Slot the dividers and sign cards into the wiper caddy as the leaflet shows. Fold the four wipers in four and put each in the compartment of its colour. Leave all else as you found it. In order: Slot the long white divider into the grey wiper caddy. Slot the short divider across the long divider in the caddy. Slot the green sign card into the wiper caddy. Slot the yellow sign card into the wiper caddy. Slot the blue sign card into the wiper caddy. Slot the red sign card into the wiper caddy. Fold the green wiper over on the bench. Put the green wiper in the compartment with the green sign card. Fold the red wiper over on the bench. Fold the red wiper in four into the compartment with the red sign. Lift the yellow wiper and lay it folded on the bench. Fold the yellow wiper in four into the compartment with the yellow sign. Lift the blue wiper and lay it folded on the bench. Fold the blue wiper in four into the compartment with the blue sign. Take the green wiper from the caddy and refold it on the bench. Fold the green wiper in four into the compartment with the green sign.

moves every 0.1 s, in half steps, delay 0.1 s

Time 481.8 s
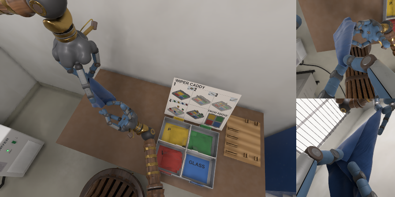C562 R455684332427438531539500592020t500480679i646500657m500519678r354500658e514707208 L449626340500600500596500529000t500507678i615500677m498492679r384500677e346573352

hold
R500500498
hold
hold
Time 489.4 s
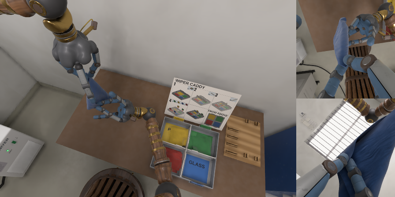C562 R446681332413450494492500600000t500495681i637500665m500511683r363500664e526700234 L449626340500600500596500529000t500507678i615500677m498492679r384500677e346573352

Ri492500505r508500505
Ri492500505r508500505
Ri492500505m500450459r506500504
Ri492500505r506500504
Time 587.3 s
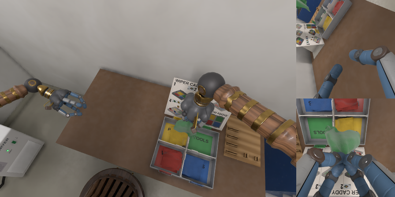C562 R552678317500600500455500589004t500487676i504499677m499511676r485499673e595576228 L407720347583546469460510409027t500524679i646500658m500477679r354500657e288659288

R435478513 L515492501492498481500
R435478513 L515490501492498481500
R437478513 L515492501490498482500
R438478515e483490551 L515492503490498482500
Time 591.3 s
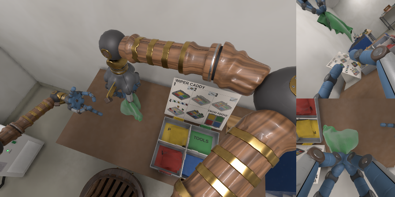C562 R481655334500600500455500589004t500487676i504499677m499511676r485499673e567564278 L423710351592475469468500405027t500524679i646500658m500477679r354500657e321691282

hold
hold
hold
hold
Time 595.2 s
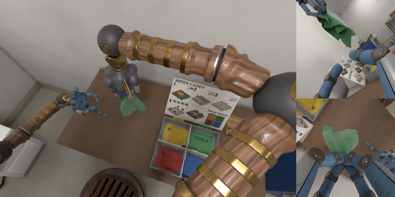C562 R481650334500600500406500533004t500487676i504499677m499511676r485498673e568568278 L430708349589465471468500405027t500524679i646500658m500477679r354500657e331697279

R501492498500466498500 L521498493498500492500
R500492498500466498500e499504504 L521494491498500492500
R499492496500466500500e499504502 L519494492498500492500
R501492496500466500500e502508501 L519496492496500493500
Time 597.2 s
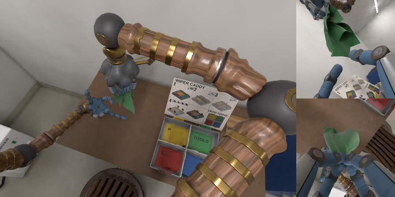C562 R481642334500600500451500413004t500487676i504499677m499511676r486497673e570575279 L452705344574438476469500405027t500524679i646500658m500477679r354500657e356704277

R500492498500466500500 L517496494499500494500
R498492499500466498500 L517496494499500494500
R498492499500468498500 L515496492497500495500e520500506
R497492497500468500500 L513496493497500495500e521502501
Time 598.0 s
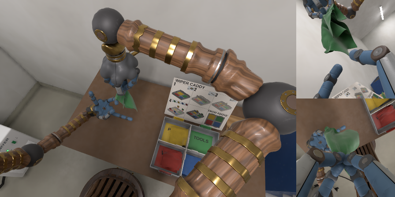C562 R482640334500600500500500400004t500487676i503499677m499511676r486497673e569578280 L459703342569431477468500405027t500524679i646500658m500477679r354500657e363705278

R497494497500472500500 L505498495e512498507
R499492496500472500500 L505498497500500498500e512500506
R499492496500472500500 Le512500506
R500494498500474500500 L501496496500500498500
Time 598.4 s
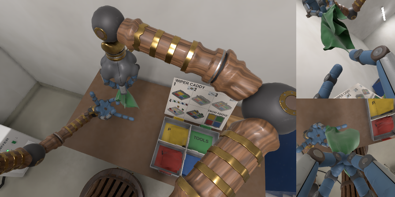C562 R481638334500600500522500403004t500487676i503499677m499511676r486497673e569580280 L461703342567430478469500405027t500524679i646500658m500477679r354500657e365705278

R498494499500476500500 L501496496
R497496497500484500500
hold
hold
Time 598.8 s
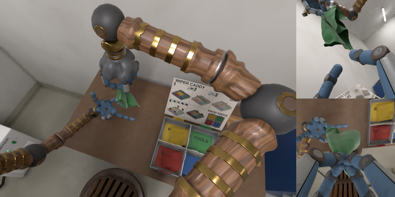C562 R481638334500600500536500407004t500487676i503499677m499511676r486497673e569581281 L461703342567429478469500405027t500524679i646500658m500477679r354500657e366705278

hold
hold
R498498499 L497498497
L495498497
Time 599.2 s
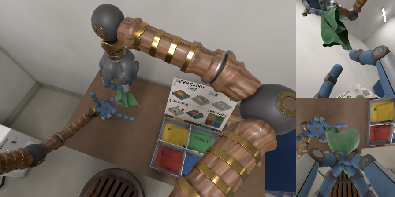C562 R481638334500600500536500407004t500487676i503499677m499511676r486497673e569581281 L461703342567429478469500405027t500524679i646500658m500477679r354500657e366705278

hold
R497498497
hold
hold
hold
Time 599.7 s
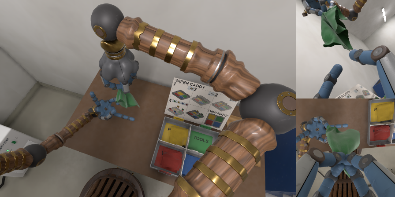C562 R481638334500600500536500407004t500487676i503499677m499511676r486497673e569581281 L461703342567429478469500405027t500524679i646500658m500477679r354500657e366705277

hold
hold
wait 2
L499498496
L501496494500498500500
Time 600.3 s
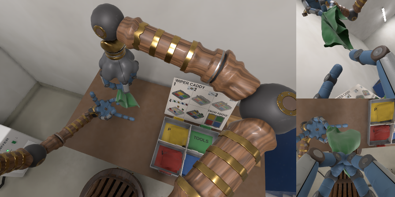C562 R481638334500600500536500407004t500487676i503499677m499511676r486497673e569581281 L461703342567429478469500405027t500524679i646500658m500477679r354500657e366705277

L504494491500494500500
L511490485499488502500
L516486482499482502500
L521484477500478502500
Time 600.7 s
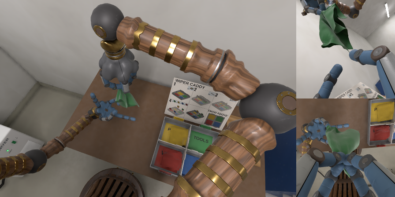C562 R481638334500600500536500407004t500487676i503499677m499511676r486497673e569581281 L464701340569430484477500403027t500524679i646500658m500477679r354500657e369708267

L523484474501476504500
L524480478501478504500
L527476483500482502500
L526474490500488500500
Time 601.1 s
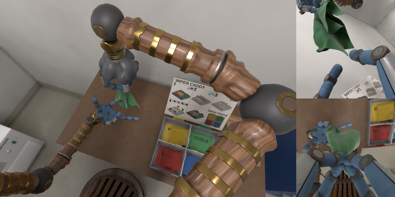C562 R481637334500600500536500407004t500487676i503499677m499511676r486497673e569581281 L470697336573432495494500400027t500524679i646500658m500477679r354500657e382710248

L521472495
L518474496
L516478496
L512484497
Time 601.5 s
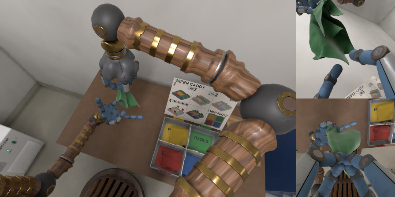C562 R481638334500600500536500407004t500487676i503499677m499511676r486497673e569581281 L475692336573432497496500400028t500524679i646500658m500477679r354500657e384710246

L505488497
hold
hold
hold
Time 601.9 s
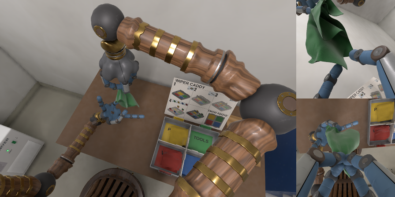C562 R481638334500600500536500407004t500487676i503499677m499511676r486497673e569581281 L476691335573432497496500400028t500524679i646500658m500477679r354500657e384710246

hold
hold
hold
L495498497
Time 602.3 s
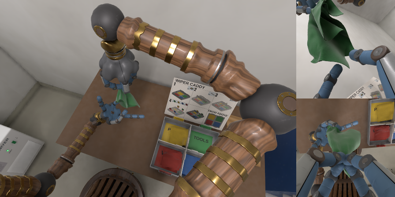C562 R481638334500600500536500407004t500487676i503499677m499511676r486497673e569581281 L476691335573432497496500400028t500524679i646500658m500477679r354500657e384710246

hold
hold
hold
hold
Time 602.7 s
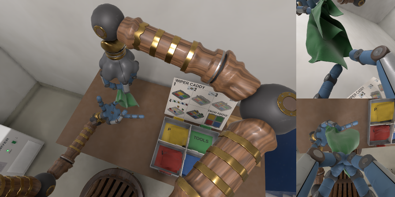C562 R481638334500600500536500407004t500487676i503499677m499511676r486497673e569581281 L476691335573432497496500400028t500524679i646500658m500477679r354500657e384709245

L498498499
hold
hold
hold
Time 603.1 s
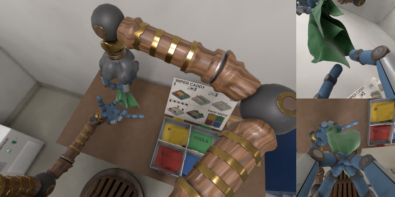C562 R481638334500600500536500407004t500487676i503499677m499511676r486497673e569581281 L476691336573432497496500400028t500524679i646500658m500477679r354500657e384710246

hold
hold
hold
hold
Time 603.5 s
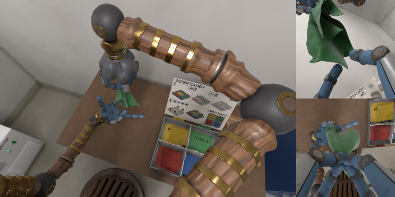C562 R481638334500600500536500407004t500487676i503499677m499511676r486497673e569581281 L476691336573432497496500400028t500524679i646500658m500477679r354500657e384710246

hold
hold
L500496498t500499500m500501500
L501494498t500496500m500505500
L503494495t500496500
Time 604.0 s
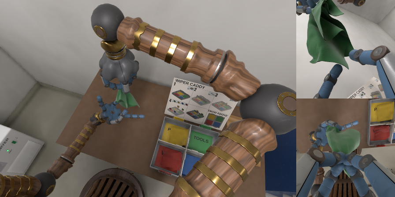C562 R481638334500600500536500407004t500487676i503499677m499511676r486497673e569581281 L476690336573432497496500400025t500522679i646500658m500478679r354500657e383710246

L503496495t500495500m500505500
Lt500496500m500505500e499500506
Lt500496500m500505500
Lt500495500m500505500
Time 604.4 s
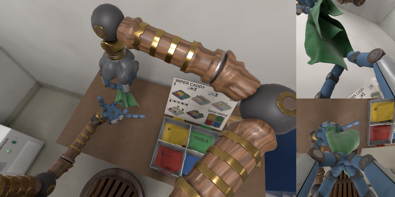C562 R481638334500600500536500407004t500487676i503499677m499511676r486497673e569581281 L477690335573432497496500400013t500517679i646500658m500484679r354500657e384709246

Lt500495500m500506500
Lt500495500m500506500
Lt500495500m500506499
Lt500495500m500506499
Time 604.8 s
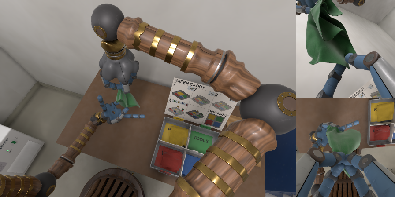C562 R481638334500600500536500407004t500487676i503499677m499511676r486497673e569581281 L477690335573432497496500400001t500510679i646500658m500490679r354500657e384709246

Lt500495500m500507502
Lt500494499m500508500
Lt500492500
Lt500489496i499500501m500515493r501500501
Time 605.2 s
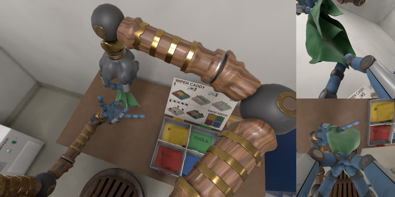C562 R481638334500600500536500407004t500487676i503499677m499511676r486497673e569581281 L477690335573432497496500400000t500509682i646500658m500490683r354500657e384709246

Lt500479486i494500505m500535480r507500506
Lt500469475i492500506m500552463
Lt500466473i492500506m500554458r508500506
Li492500506m500551460r508500506
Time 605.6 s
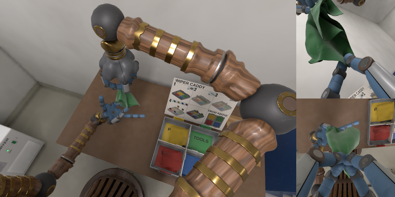C562 R481638334500600500536500407004t500487676i503499677m499511676r486497673e569581281 L477690335573432497496500400000t500509681i638500663m499493682r361500663e384709246

Li492500506r508500506
Lt500466475i492500505r508500505
Li492500505r508500505
Li492500505r508500505
